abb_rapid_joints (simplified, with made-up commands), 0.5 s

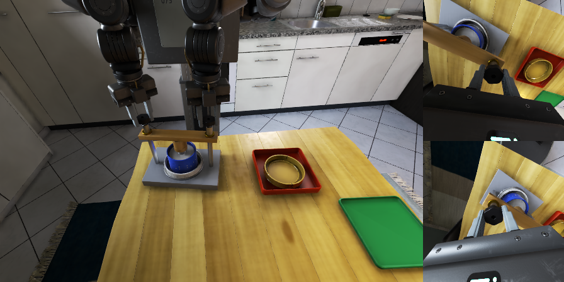R joints 117 15 -120 125 -57 10 -25, 402 -127 997, 0 -1 -100, -66 76 -1, 36. L joints 112 9 -113 117 -63 12 25, 416 73 996, 0 0 -100, -16 99 0, 36. Torso joints 752. Base. Camera 871 103 1324, -75 -4 -66, -3 100 -3
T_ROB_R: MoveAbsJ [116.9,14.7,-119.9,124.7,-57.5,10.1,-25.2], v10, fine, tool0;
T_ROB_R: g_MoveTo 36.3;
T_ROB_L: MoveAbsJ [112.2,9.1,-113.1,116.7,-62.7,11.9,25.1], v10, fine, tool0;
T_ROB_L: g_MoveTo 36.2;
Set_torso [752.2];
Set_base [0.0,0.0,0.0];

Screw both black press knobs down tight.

T_ROB_R: MoveAbsJ [116.0,15.6,-118.9,124.7,-58.3,9.7,41.0], v10, fine, tool0;
T_ROB_R: g_MoveTo 30.4;
T_ROB_L: MoveAbsJ [114.7,8.0,-116.7,116.7,-58.7,12.9,-40.6], v30, fine, tool0;
T_ROB_L: g_MoveTo 30.8;
Set_base [0.1,0.0,0.0];
